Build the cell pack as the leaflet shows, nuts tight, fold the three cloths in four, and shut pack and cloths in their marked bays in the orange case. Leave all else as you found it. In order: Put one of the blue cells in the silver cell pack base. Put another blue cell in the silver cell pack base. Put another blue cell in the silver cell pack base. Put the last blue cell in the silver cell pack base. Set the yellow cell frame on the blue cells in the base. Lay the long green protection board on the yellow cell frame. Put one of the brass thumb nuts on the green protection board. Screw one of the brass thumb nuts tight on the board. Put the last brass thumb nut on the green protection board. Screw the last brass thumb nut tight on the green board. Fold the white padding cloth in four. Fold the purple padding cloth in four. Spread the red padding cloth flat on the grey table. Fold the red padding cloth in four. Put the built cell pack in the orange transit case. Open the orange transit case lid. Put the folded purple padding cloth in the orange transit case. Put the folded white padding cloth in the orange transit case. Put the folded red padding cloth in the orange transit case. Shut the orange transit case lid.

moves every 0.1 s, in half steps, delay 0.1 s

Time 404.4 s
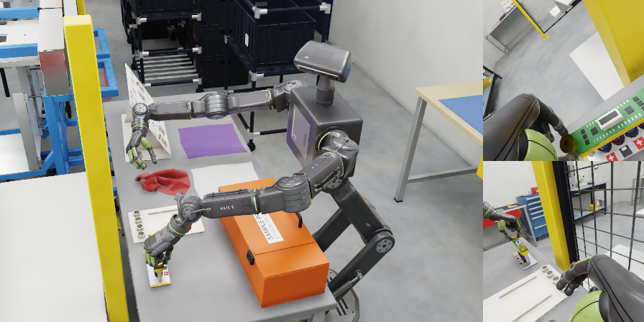C534 R421783661555566448439489421040t515519625i524574625m507574625r490540566l478539559e482752719 L445793545500600500596500529011t516472624i515436624m506456575r490459567l479460560e543729549

Li502508499
Lt497491498i503508498
Lt496490498i505509498
Lt495489498i505509498
Lt495488498i505510497
Lt497487499i504511498
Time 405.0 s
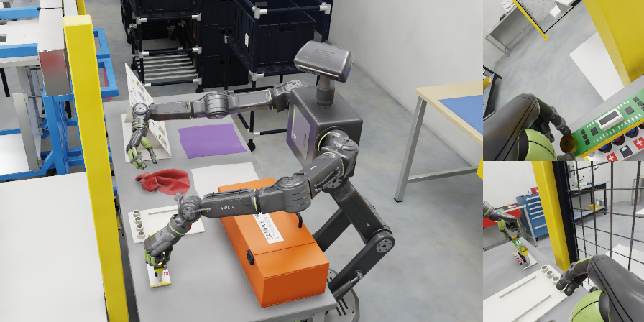C534 R421783661555566448439489422040t515519625i524574625m507574625r490540566l478539559e482752719 L445793546500600500596500529009t510470624i520437625m506456575r490459567l479460560e543729549

Lt498487499i503511498
Li501511498
Lt496498500i503501500
L502500501t495502500i504498500
Lt496503500i504497500
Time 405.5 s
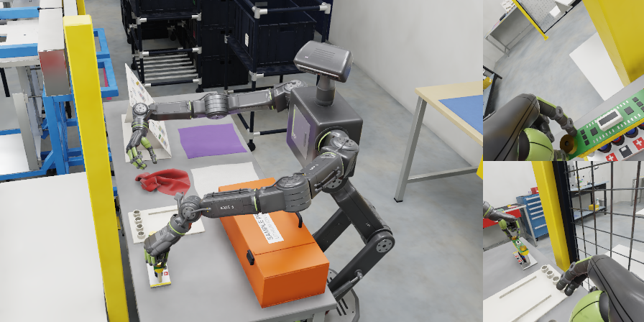C534 R421783661555566448439489422040t515519625i524574625m507574625r490540566l478539559e482752719 L445793546500600500596500529001t501465625i529442625m506456575r490459567l479460560e543729549

Lt501506500i499494500
Lt509508500i491492500
Lt515509500i485492500
Lt515506499i486495499
Lt509500499i492501499
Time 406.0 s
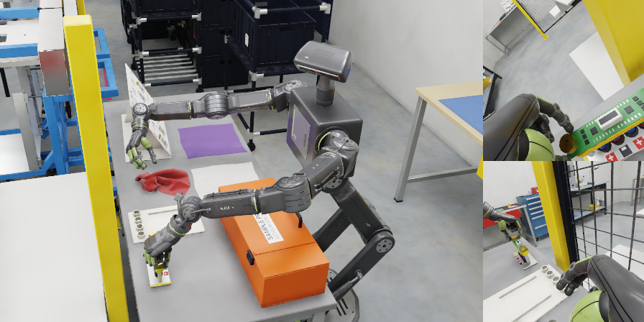C534 R421783661555566448439489421040t515519625i524574625m507574625r490540566l478539559e482752719 L445793546500600500596500529013t507473625i523433625m506456575r490459567l479460560e543729549

Lt504493499i498507499
Lt501489498i500511499
Lt499490498i501510498
Lt498491498
Lt497491498i503508498
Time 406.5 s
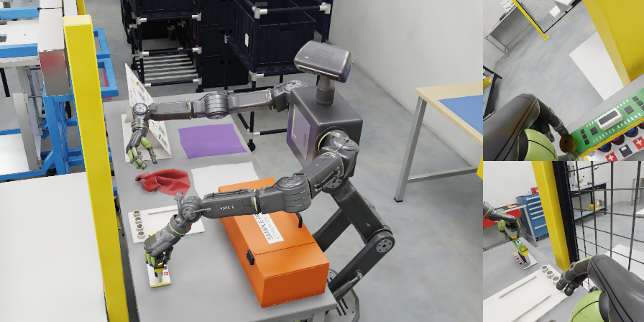C534 R421783661555566448439489421040t515519625i524574625m507574625r490540566l478539559e482752719 L445793546500600500596500529010t515471624i515436625m506456575r490459567l479460560e543729549

Lt496490498i504508498
Lt495489498i505509498
Lt495489498i505510498
Lt496488499i505511498
Lt497488499i503511498
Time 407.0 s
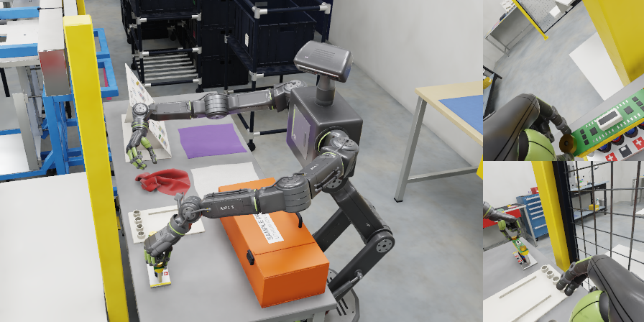C534 R421783661555566448439489422040t515519625i524574625m507574625r490540566l478539559e482752719 L445793546500600500596500529008t508470624i521437625m506456575r490459567l479460560e543729549

Lt499488499i501511498
Lt496497500i503502500
Lt495500499i504500499
Lt495502499i505498499
Lt499504500i502496500
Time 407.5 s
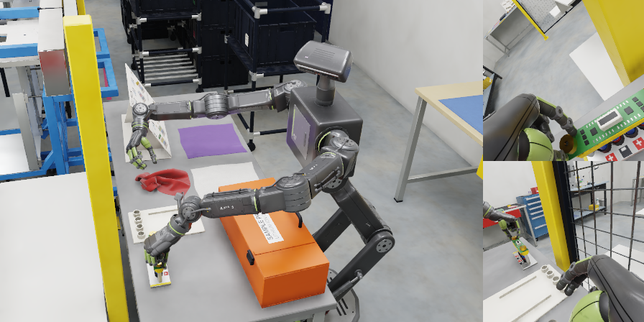C534 R421783661555566448439489422040t515519625i524574625m507574625r490540566l478539559e482752719 L445793546500600500596500529002t500465625i529441625m506456575r490459567l479460560e543729549

Lt506508500i495492500
Lt513509500i487492500
Lt516507500i484494500
Lt512502500i489499500
Lt506496499i495505499
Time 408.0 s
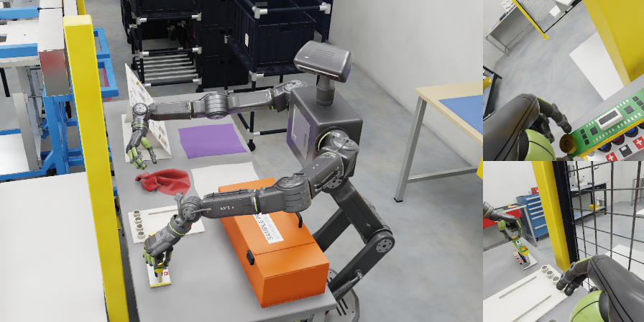C534 R421783661555566448439489421040t515519625i524574625m507574625r490540566l478539559e482752719 L445793546500600500596500529015t510474624i520432625m506456575r490459567l479460560e543729549

Lt502490498i500510498
Lt500489498i501511498
Lt498491499
Lt497491498i502508498
Lt497491498i504508498
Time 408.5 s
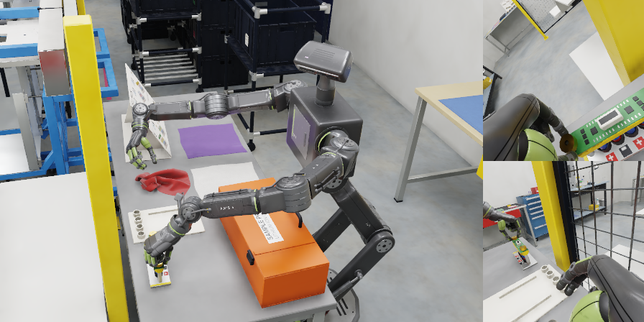C534 R421783661555566448439489421040t515519625i524574625m507574625r490540566l478539559e482752719 L445793546500600500596500529010t515471624i515436625m506456575r490459567l479460560e543729549

Lt496490498i505509498
Lt495489498i505510498
Lt495488499i505511498
L502498501t496487499i504511498
Lt498487499i502511498
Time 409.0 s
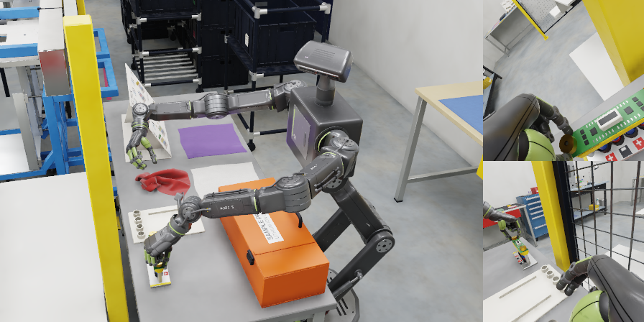C534 R421783661555566448439489422040t515519625i524574625m507574625r490540566l478539559e482752719 L445793546500600500596500529006t506468625i524439625m506456575r490459567l479460560e543729549

Li500510497
Lt496499499i504501499
Lt495502499i505498499
Lt496504500i503496500
Lt502507500i497493500
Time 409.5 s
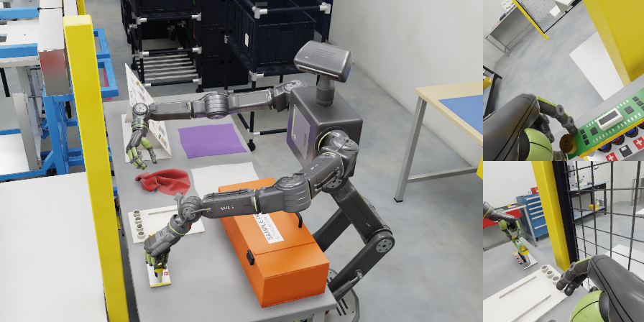C534 R421783661555566448439489422040t515519625i524574625m507574625r490540566l478539559e482752719 L445793545500600500596500529002t499466624i531441625m506456575r490459567l479460560e543729549

Lt511509500i490492500
Lt516508500i485493500
Lt514504500i487497500
Lt508498500i493502500
Lt503492499i498508499
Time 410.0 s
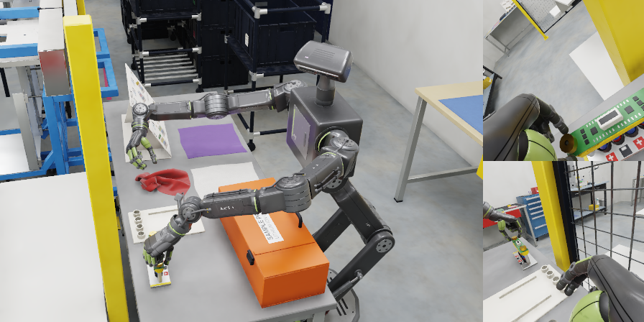C534 R421783661555566448439489421040t515519625i524574625m507574625r490540566l478539559e482752719 L445793545500600500596500529016t514475624i516431625m506456575r490459567l479460560e543729549

Lt501489498i501511498
Lt498491498i501510498
Lt498491498i502508498
Lt497491498i503508498
Lt496490498i504509498
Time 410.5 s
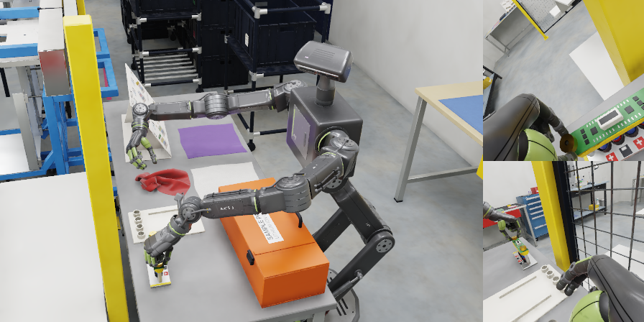C534 R421783661555566448439489422040t515519625i524574625m507574625r490540566l478539559e482752719 L445793545500600500596500529010t514471624i516436625m506456575r490459567l479460560e543729549

Lt495489498i505509498
Lt495488498i505510498
Lt497488499i505511498
Lt498488499i503511498
Lt499488499i501511498
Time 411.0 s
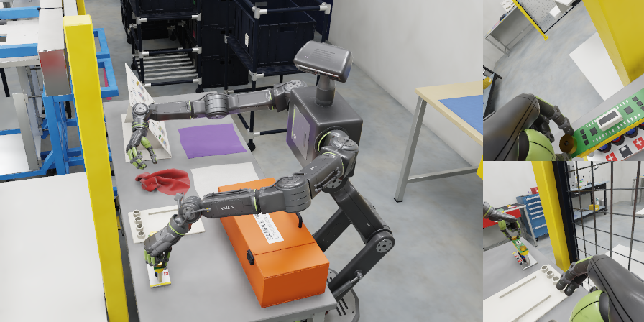C534 R421783661555566448439489422040t515519625i524574625m507574625r490540566l478539559e482752719 L445793546500600500596500529005t505468625i525439625m506456575r490459567l479460560e543729549

Lt496498500i503502500
Lt495501499i505499499
Lt495502499i504498499
Lt500505500i500495500
Lt507508500i493492500
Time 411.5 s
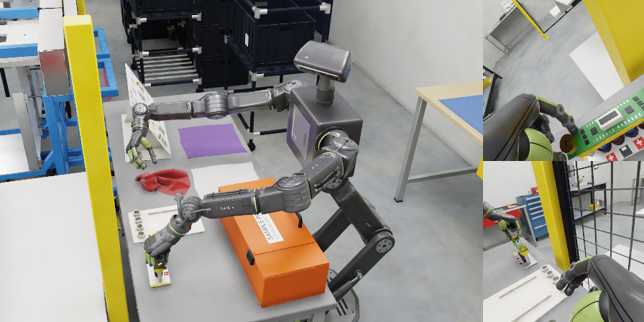C534 R421783661555566448439489422040t515519625i524574625m507574625r490540566l478539559e482752719 L445793545500600500596500529003t498466624i532440625m506456575r490459567l479460560e543729549

Lt514509500i486492500
Lt515507500i485494500
Lt511501500i491500500
Lt506494499i497506499
Lt502489498i500511498
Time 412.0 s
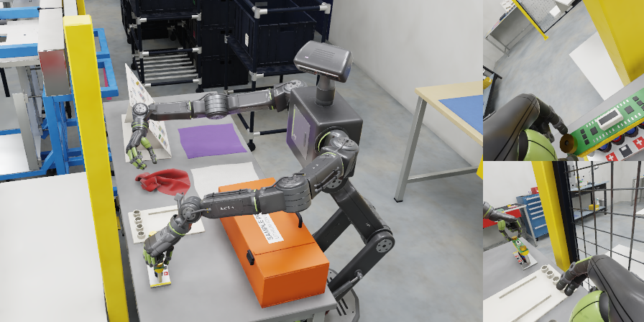C534 R421783661555566448439489421040t515519625i524574625m507574625r490540566l478539559e482752719 L445793545500600500596500529016t515475624i515432625m506456575r490459567l479460560e543729549

Lt499490498i501511498
Lt498491498
Lt497491498i502508498
Lt497491498i504508498
Lt495490499i505509498
Lt495489499i506510498
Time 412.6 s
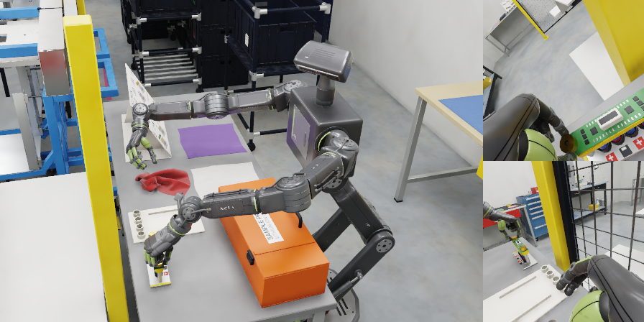C534 R421783661555566448439489422040t515519625i524574625m507574625r490540566l478539559e482752719 L445793545500600500596500529010t513471624i517436625m506456575r490459567l479460560e543729549

Lt496488499i505511498
Lt497487498i503511497
Li501511497
Lt496497500i503503500
Lt495500500i504500500
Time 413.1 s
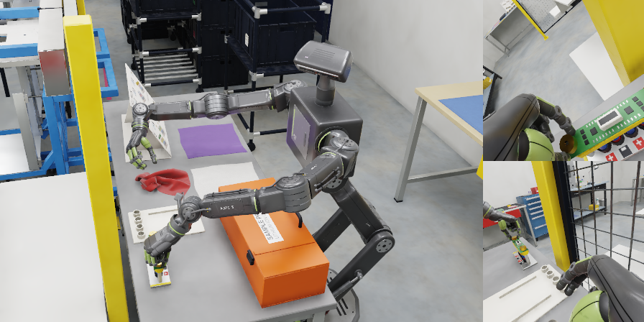C534 R421783661555566448439489422040t515519625i524574625m507574625r490540566l478539559e482752719 L445793546500600500596500529003t503466624i527441625m506456575r490459567l479460560e543729549

Lt494501500i505498500
Lt497503500i502497500
Lt504507500i496493500
Lt512509500i488492500
Lt516508500i484493500
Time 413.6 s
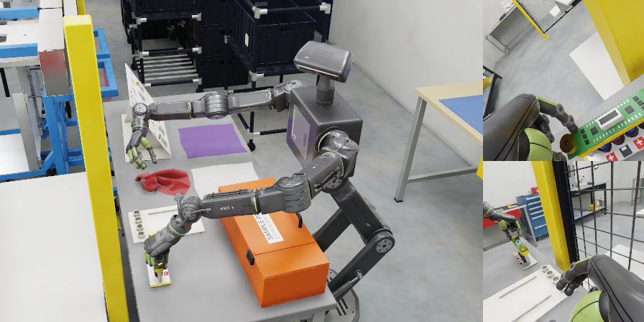C534 R421783661555566448439489421040t515519625i524574625m507574625r490540566l478539559e482752719 L445793545500600500596500529007t499468625i531438625m506456575r490459567l479460560e543729549

Lt513503499i488498499
Lt507497499i494504499
Lt503491498i500509498
Lt501489498i501511498
Lt498491499
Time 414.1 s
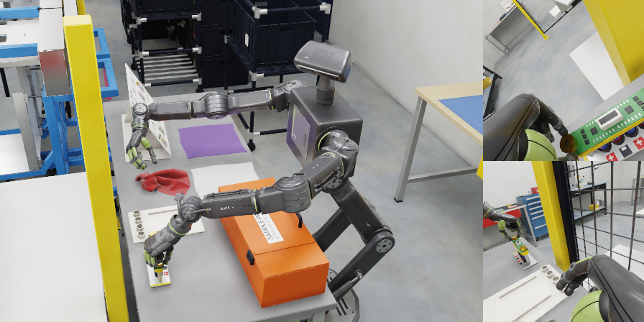C534 R421783661555566448439489421040t515519625i524574625m507574625r490540566l478539559e482752719 L445793545500600500596500529012t515472624i515435624m506456575r490459567l479460560e543729549

Li502508499
Lt497491498i503508498
Lt496490498i505509498
Lt495489498i505510498
Lt495488498i505510497
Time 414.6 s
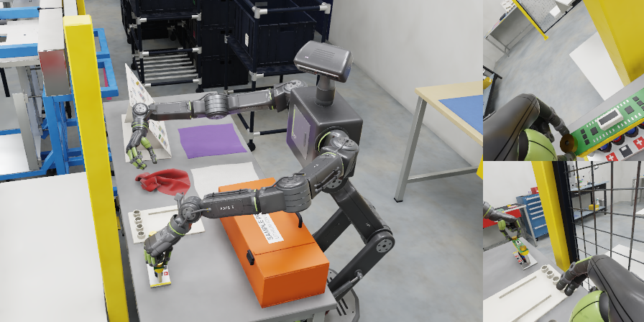C534 R421783661555566448439489422040t515519625i524574625m507574625r490540566l478539559e482752719 L445793545500600500596500529009t512471624i518436625m506456575r490459567l479460560e543729549

Lt497488498i504511497
Lt499488499i503511498
Li501511498
Lt496499500i503502500
Lt495502500i504499500
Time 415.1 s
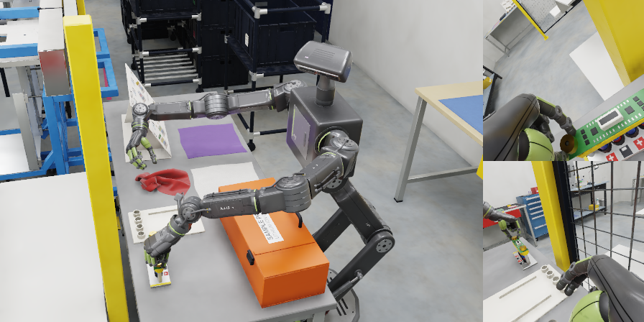C534 R421783661555566448439489421040t515519625i524574625m507574625r490540566l478539559e482752719 L445793545500600500596500529001t502465624i528441625m506456575r490459567l479460560e543729549

Lt496504500i504497500
Lt501506500i499495500
L502498501t509508500i491492500
Lt515508500i485492500
Lt515506500i486495500
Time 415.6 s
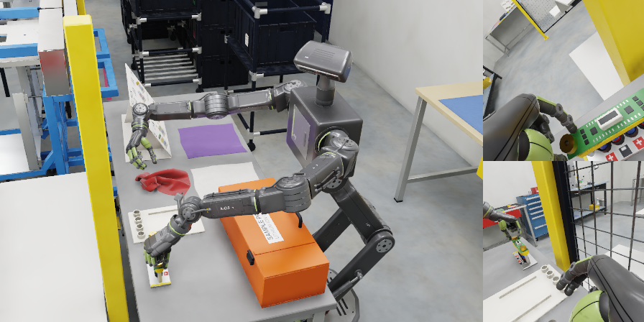C534 R421783661555566448439489421040t515519625i524574625m507574625r490540566l478539559e482752719 L445793546500600500596500529009t501470624i528436625m506456575r490459567l479460560e543729549

Lt510500499i492501499
Lt504493499i497507499
Lt501489498i500511498
Lt498490498i501510498
Li502509498
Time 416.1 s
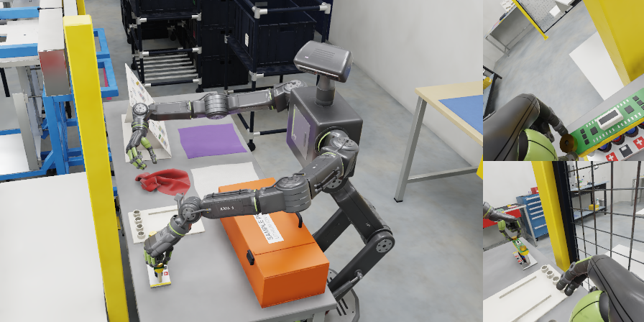C534 R421783661555566448439489421040t515519625i524574625m507574625r490540566l478539559e482752719 L445794545500600500596500529011t516472624i515435625m506456575r490459567l479460560e543729549

Lt497492499i503508498
Lt496491499i504509498
Lt495490499i505509498
Lt495489498i505510497
Lt496488498i505511497
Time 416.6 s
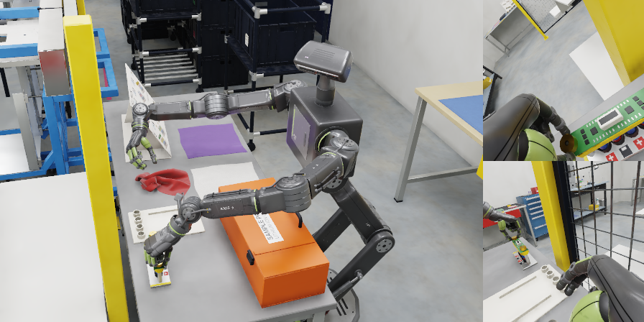C534 R421783661555566448439489422040t515519625i524574625m507574625r490540566l478539559e482752719 L445793545500600500596500529009t511470625i519436625m506456575r490459567l479460560e543729549

Lt497488498i503512497
Lt499488499i501512498
Lt496498500i503503500
Lt496501500i504500500
Lt495503500i504498499
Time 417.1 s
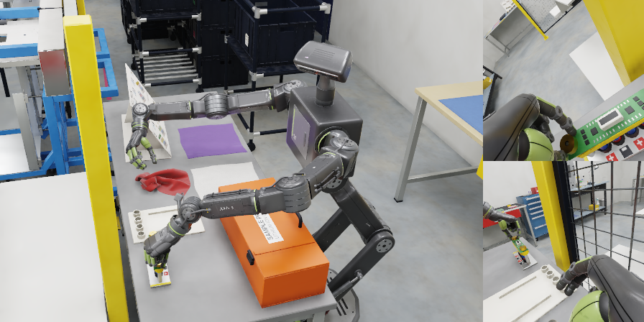C534 R421783661555566448439489421040t515519625i524574625m507574625r490540566l478539559e482752719 L445793545500600500596500529000t501464624i528441625m506456575r490459567l479460560e543729549

Lt499505500i501496499
Lt506508500i495493500
Lt514509500i488492500
Lt516507500i485494500
Lt512502500i489499500
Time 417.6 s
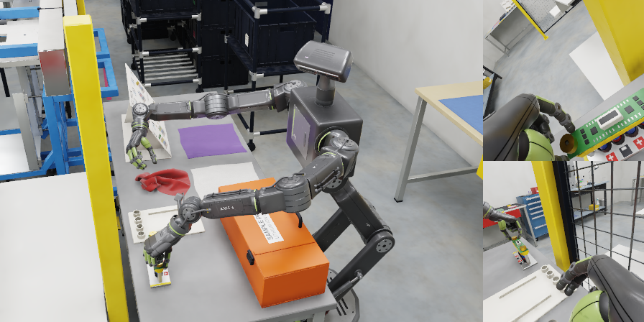C534 R421783661555566448439489421040t515519625i524574625m507574625r490540566l478539559e482752719 L445794545500600500596500529012t505472624i526434625m506456575r490459567l479460560e543729549

Lt506496499i495505499
Lt502490499i500510499
Lt501489498i501511498
Lt498491499
Lt497491498i502508498
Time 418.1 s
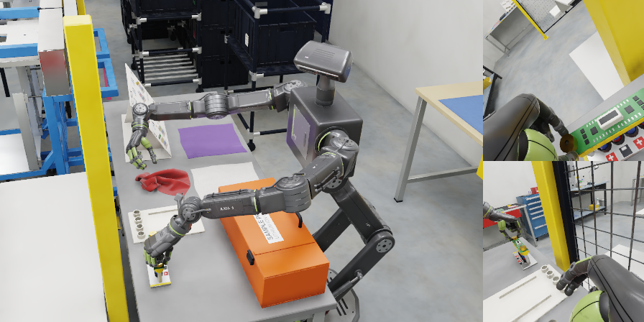C534 R421783661555566448439489422040t515519625i524574625m507574625r490540566l478539559e482752719 L445793545500600500596500529010t516471624i516436625m506456575r490459567l479460560e543729549

Lt496491498i503508498
Lt495490498i505509498
Lt495489498i506510498
Lt495488498
Lt496488498i503511497
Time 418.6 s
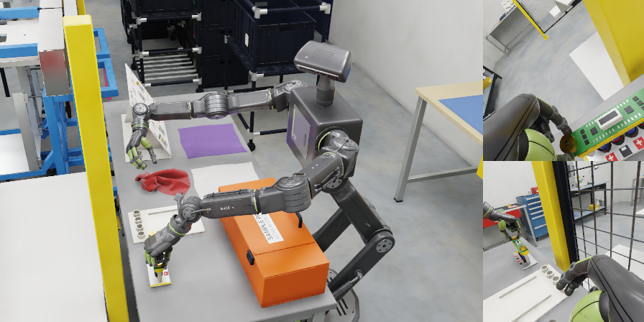C534 R421783661555566448439489422040t515519625i524574625m507574625r490540566l478539559e482752719 L445793546500600500596500529008t509470624i523437625m506456575r490459567l479460560e543729549

Lt498487499i502511498
Li501511498
Lt496499500i504502500
Lt494502500i504499500
Lt496504500i503497500
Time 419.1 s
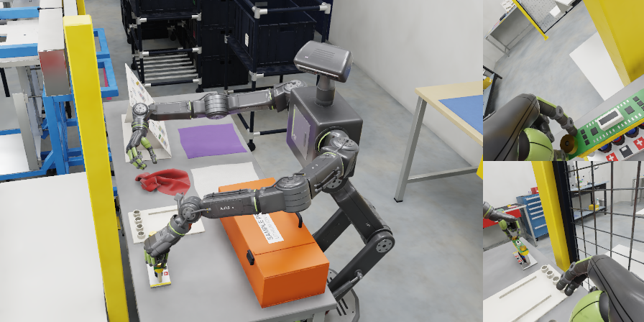C534 R421783661555566448439489421040t515519625i524574625m507574625r490540566l478539559e482752719 L445793545500600500596500529001t501465624i530441625m506456575r490459567l479460560e543729549

Lt502507500i497494500
L503498503t511508500i490491500
Lt516508500i485492500
Lt514504499i487496499
Lt508499499i493502499
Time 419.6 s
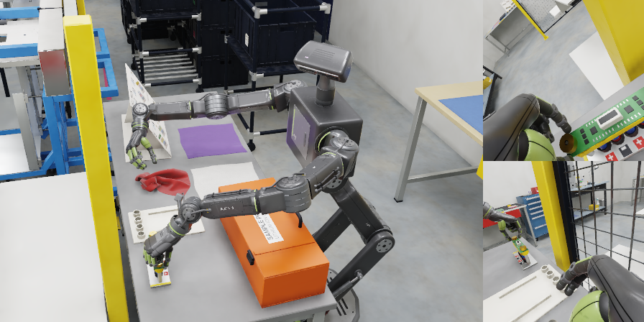C534 R421783661555566448439489421040t515519625i524574625m507574625r490540566l478539559e482752719 L445794545500600500596500529015t511474625i519431625m506456575r490459567l479460560e543729549

Lt503492499i498508499
Lt501489498i501511498
Lt498491498i501510498
hold
Li502508498
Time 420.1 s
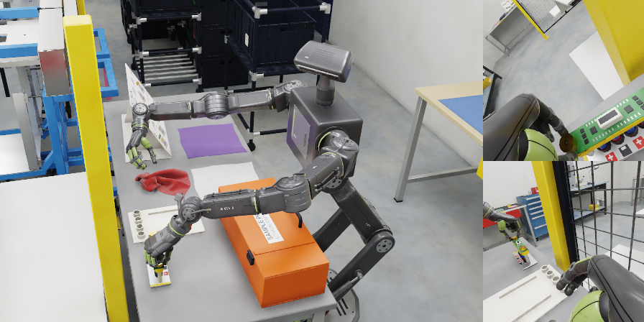C534 R421783661555566448439489421040t515519625i524574625m507574625r490540566l478539559e482752719 L445794546500600500596500529010t515471624i515436625m506456575r490459567l479460560e543729549

Lt497492498i503508498
Lt496491498i504509498
Li504509498
Lt497490499i504509498
Lt498490499i503509498
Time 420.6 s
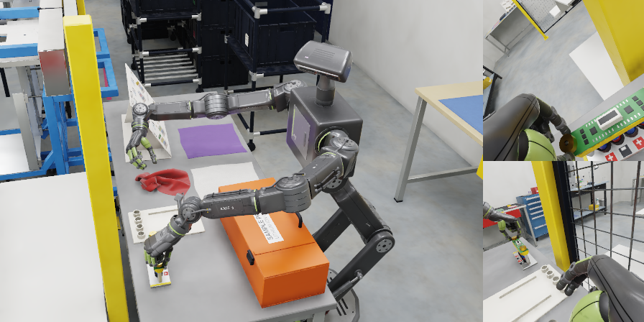C534 R421783661555566448439489422040t515519625i524574625m507574625r490540566l478539559e482752719 L445794546500600500596500529009t510470624i520437625m506456575r490459567l479460560e543729549

Lt498490498
Lt497500500i502500500
Lt497503500i503497500
Lt497505500i503496500
Lt500505500i500496500
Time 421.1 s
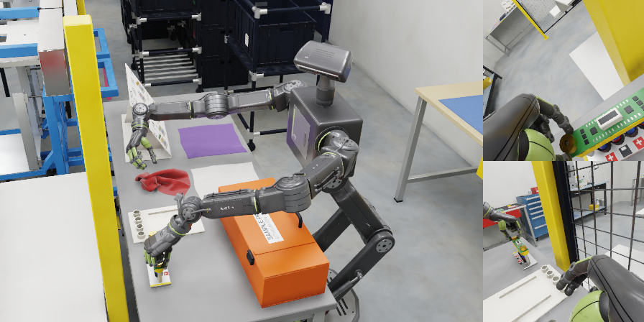C534 R421783661555566448439489422040t515519625i524574625m507574625r490540566l478539559e482752719 L445794546500600500596500529009t505470624i525436625m506456575r490459567l479460560e543729549

Lt505505500i495496500
Lt509503500i490497500
Lt510502500i491498500
Lt506498499i494502499
Lt503493499i498507499
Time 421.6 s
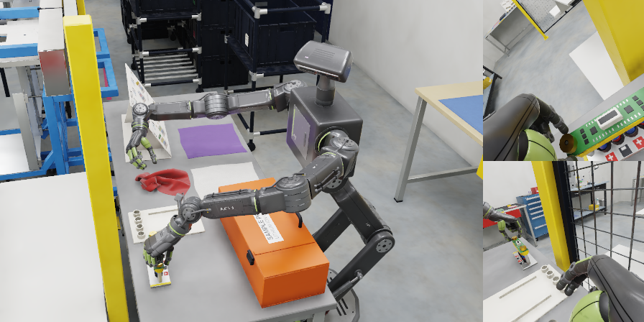C534 R421783661555566448439489421040t515519625i524574625m507574625r490540566l478539559e482752719 L445794546500600500596500529017t514476624i516431625m506456575r490459567l479460560e543729549

Lt501489498i501511498
Lt499490498i502511498
hold
hold
Lt499492498
Lt498492498
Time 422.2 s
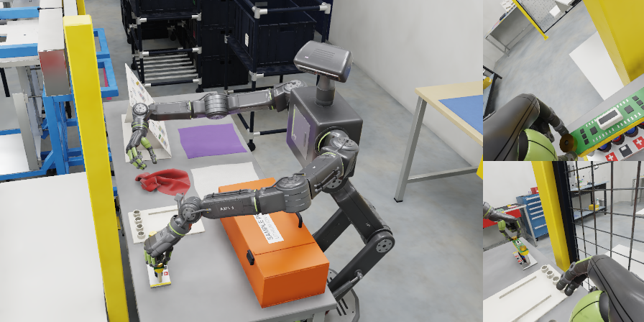C534 R421783661555566448439489421040t515519625i524574625m507574625r490540566l478539559e482752719 L445794545500600500596500529010t515471624i516436625m506456575r490459567l479460560e543729549

Li502508498
hold
Lt498492499
hold
Lt499500500i501500500
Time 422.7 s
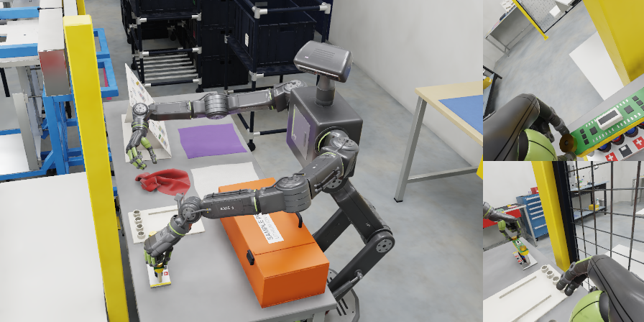C534 R421783661555566448439489422040t515519625i524574625m507574625r490540566l478539559e482752719 L445794546500600500596500529009t513471624i517436625m506456575r490459567l479460560e543729549

Lt500503500i501497500
Lt499505500i501495500
Lt500504500i500496500
Lt501503500i499497500
Lt503501500i497499500
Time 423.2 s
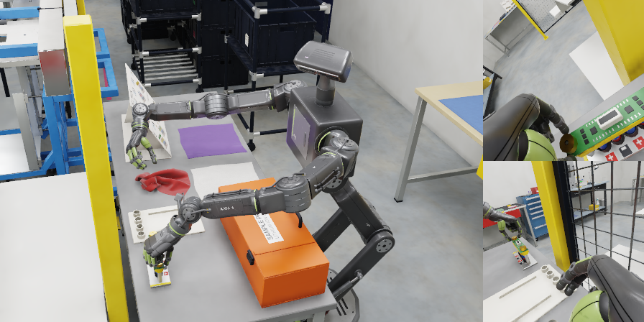C534 R421783661555566448439489421040t515519625i524574625m507574625r490540566l478539559e482752719 L445794545500600500596500529017t512475624i518431625m506456575r490459567l479460560e543729549

Lt504501500i497500500
Lt503499500i498501500
Lt502495499i500505499
Lt501490499i501510499
Lt500488498i501512498
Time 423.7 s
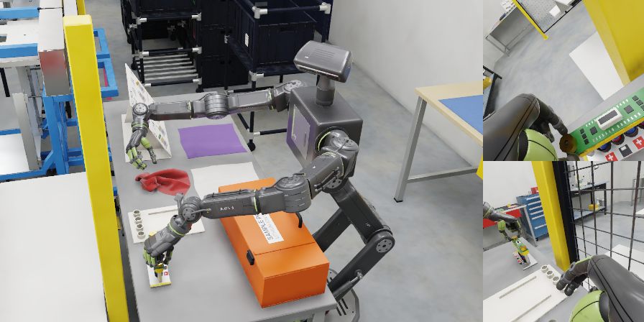C534 R421783661555566448439489421040t515519625i524574625m507574625r490540566l478539559e482752719 L445794546500600500596500529014t516473624i515433625m506456575r490459567l479460560e543729549

Lt498491499
Lt498492498
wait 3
Lt499492498
Li502508498
hold
hold
Lt500494498i500506498
Lt500500499i500500499
Lt500505500i500495500
hold
hold
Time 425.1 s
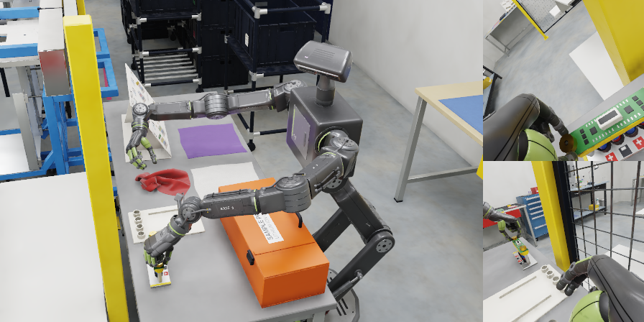C534 R421783661555566448439489421040t515519625i524574625m507574625r490540566l478539559e482752719 L445794546500600500596500529012t515473624i516434625m506456575r490459567l479460560e543729549

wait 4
Li499499500m500500499r500501499
Ll500501499
Lt500496500i499503500
hold
hold
Lt500497500i500503500
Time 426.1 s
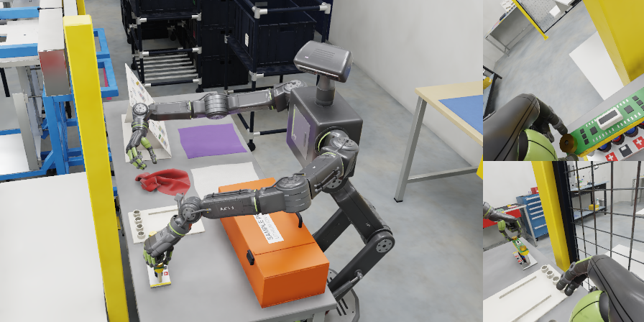C534 R421783661555566448439489421040t515519625i524574625m507574625r490540566l478539559e482752719 L445794546500600500596500529014t515473624i515433625m507456574r490460566l479461559e543729549

Lt500497500i500503500
Lt500501500i500503500
Lt500499500i500501500
Lt501495499i501504499m500500498r500500499l500500499
Lt501493499i501505499m500500497r500500497l501500497
Lt501495499m500500497
Lm500500497r500500497
Lm500500497r500500497l500499498
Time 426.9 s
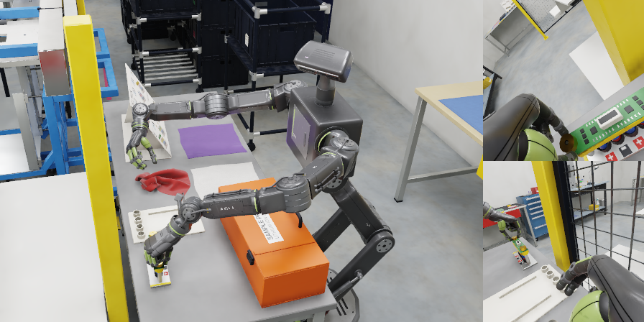C534 R421783661555566448439489421040t515519625i524574625m507574625r490540566l478539559e482752719 L445794545500600500596500529010t515471624i515435625m507456571r490460563l479461557e543729549

Lt500495499m500500497
Lm500500497r500499498l500499498
hold
Lr499499499l500499499
Li500505499m500500499r499499499
Lt501494499i500506499
Lr500499499l500500499
Lt501493498m500500499
Li501506498
Lr500500499
hold
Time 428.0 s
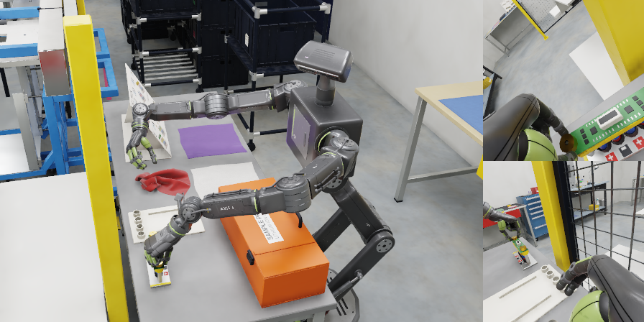C534 R421783661555566448439489421040t515519625i524574625m507574625r490540566l478539559e482752719 L445794545500600500596500529010t515471624i515436625m507456566r490458559l478459553e543729549

Lt501494499m500500501r500500501l500500501
Lt500503500i500497500m500500502r500500502l500500502
Lt500505500i500495500m500500503r500500503
Lm500500503r500500503l501501502
Lm500500503
Lr500500502l500500502
Lm500500502
Lt500497500i500504500r500500502
